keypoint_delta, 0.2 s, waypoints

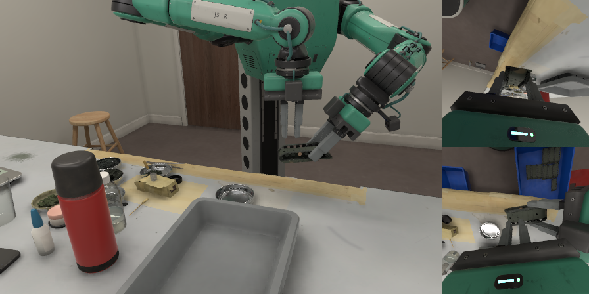R 135 243 652, 0 100 0, 99 0 -12, 15. L 184 288 647, -64 76 7, -12 0 -99, 45. Camera 1122, -2 38 92, 100 6 0

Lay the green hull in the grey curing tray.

R499494500500500499500501499 L500500500501501505500501494
